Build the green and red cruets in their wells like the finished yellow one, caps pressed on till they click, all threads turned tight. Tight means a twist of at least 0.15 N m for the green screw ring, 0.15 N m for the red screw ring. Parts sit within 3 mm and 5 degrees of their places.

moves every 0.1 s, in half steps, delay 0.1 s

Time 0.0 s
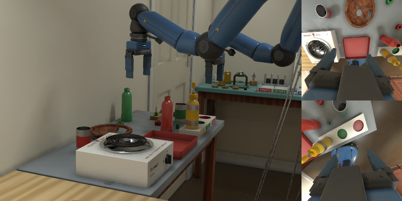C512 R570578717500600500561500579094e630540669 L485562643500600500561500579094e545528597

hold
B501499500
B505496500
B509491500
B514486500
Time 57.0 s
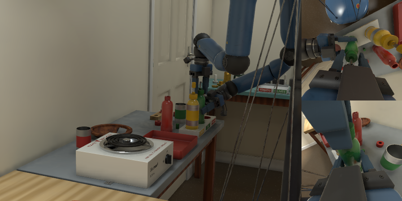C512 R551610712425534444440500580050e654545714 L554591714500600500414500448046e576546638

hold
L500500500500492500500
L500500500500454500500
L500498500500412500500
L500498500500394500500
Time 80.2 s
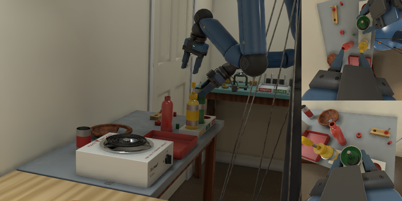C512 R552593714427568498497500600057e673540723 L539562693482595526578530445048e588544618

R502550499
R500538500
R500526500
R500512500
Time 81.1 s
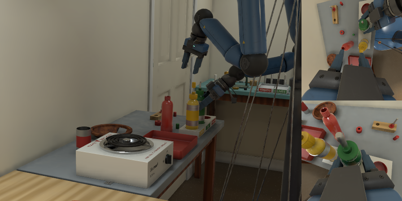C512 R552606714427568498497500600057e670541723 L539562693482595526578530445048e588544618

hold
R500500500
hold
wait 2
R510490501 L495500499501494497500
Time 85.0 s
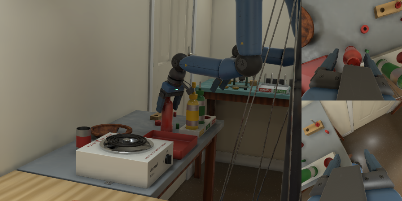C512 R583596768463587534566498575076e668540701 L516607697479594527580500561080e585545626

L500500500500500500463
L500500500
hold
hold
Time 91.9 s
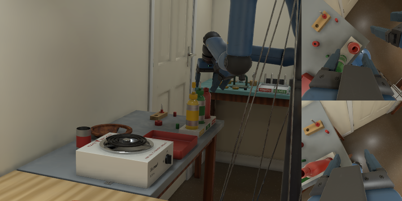C512 R583596768463587534566498575076e668540701 L561583734496593535600500509070e577546636

L412452536504520500476
R500500500 L408458524504520500500
L406466506505520501494
L418492474505518501500
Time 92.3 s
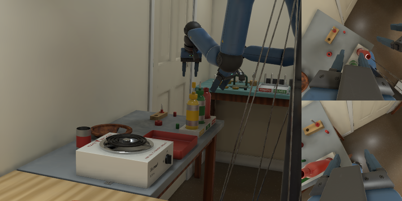C512 R583596769463587534566499575076e668540701 L542573741503592539600500495045e571544649

L432520447504516500496
L455550436506518499500
L478572434506522499497
L495582436504522500500
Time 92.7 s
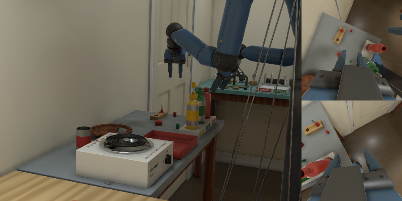C512 R583596768463587534566499575076e668540701 L527577732509590542598499480035e568544646

L501586439504520500497
L503588442506518499500
L504588444506518499497
L505586446504520500500
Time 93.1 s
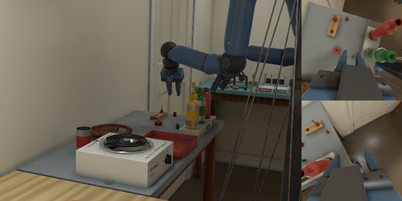C512 R583596768463587534566499575076e668540701 L526595718517588544594499465029e574546637

L507584452504520500500
L508576470503512501500
L509568488500504500500
L508550502
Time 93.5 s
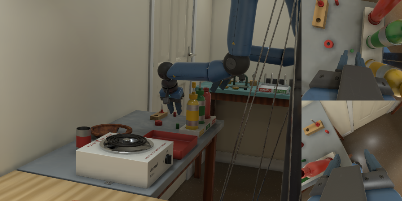C512 R583596768463587534566498575076e668540701 L528614708523587544588500453026e576546635

L506530510
L504514507
hold
hold
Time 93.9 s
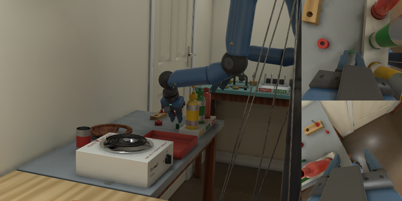C512 R583596768463587534566499575076e668540701 L529622709523587544588500453026e575546636

hold
hold
L502506503
L503516510
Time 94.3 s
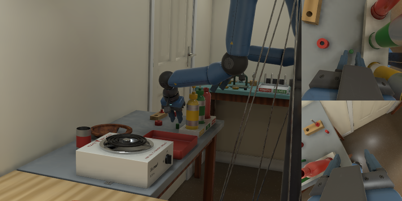C512 R583596768463587534566498575076e668540701 L529622709523587544588500453026e575546636

L504524514
L506526515
L506524515
L504518511
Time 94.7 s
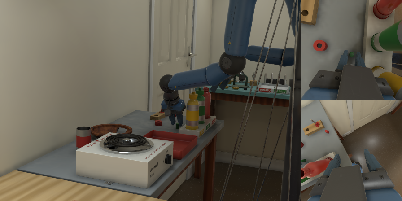C512 R583596768463587534566498575076e668540701 L530627712523587544588500453026e573545638

L503508505
L500502500
hold
L500500500500500500474
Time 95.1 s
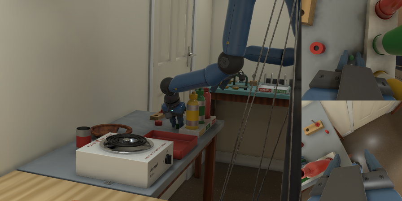C512 R583596768463587534566498575076e668540701 L531629713523587544588500453026e572545639

hold
hold
hold
hold
hold
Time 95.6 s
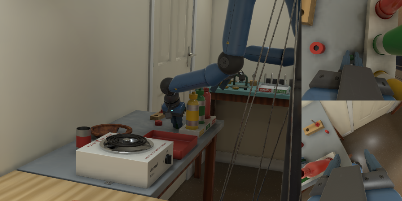C512 R583596768463587534566498575076e668540701 L531629713523587544588500453015e571545639

L500498500
L500490500
L500480500
L500468500
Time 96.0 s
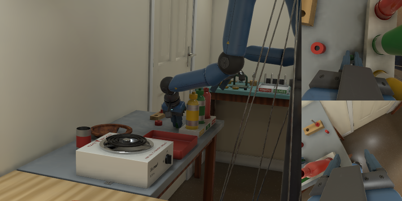C512 R583596768463587534566498575076e668540701 L531628713523587544588500453015e572545639

L502458499
L502462499
L500474500
hold
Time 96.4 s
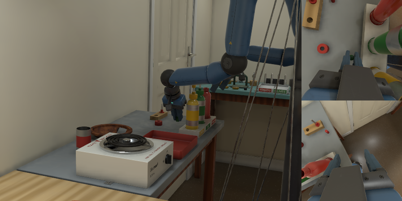C512 R583596768463587534566498575076e668540701 L531621713523587544588500453015e574546637

L500498500
hold
hold
L500488504498498501500
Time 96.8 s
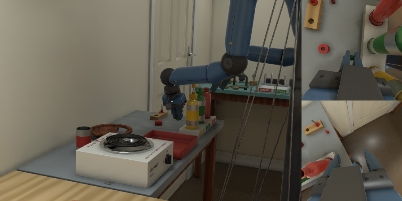C512 R583596768463587534566498575076e668540701 L531619713523587544588500453015e574546637

L500472512496494500500
L502450522492488498500
L502430531488484495500
L502414538484480496500
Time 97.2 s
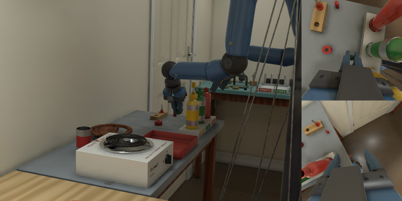C512 R583596768463587534566498575076e668540701 L531613716521588542591498458015e575546637

L501406541484478496500
L502404543484478496500
L502404543481478495500
L504404542481476495500
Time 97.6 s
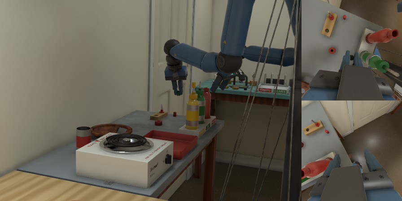C512 R583596768463587534566498575076e668540701 L531591726517593533597491476015e571545643

L508404542481474495500
L522410541482474497500
L540420537483474503500
L567450519487474510500
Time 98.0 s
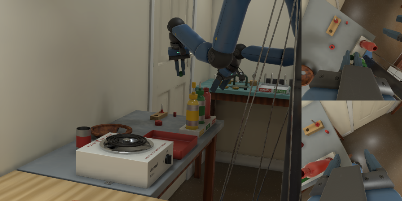C512 R583596768463587534566498575076e668540701 L535570735514597522599487497015e564542656

L583484495495476515500
L572510460514476515500
L551522433534476515500
L529524420539478514500
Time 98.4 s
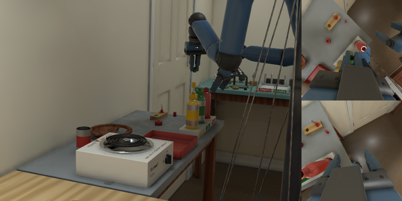C512 R583596769463587534566499575076e668540701 L550568731499596527599497516015e572544651

L517520423535480512500
L509514444524486509500
L505508469515492505500
L503506489
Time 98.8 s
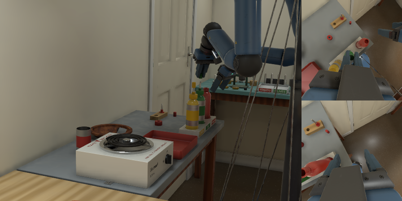C512 R583596768463587534566498575076e668540701 L554571716486587547596500528015e582544618

hold
hold
hold
hold
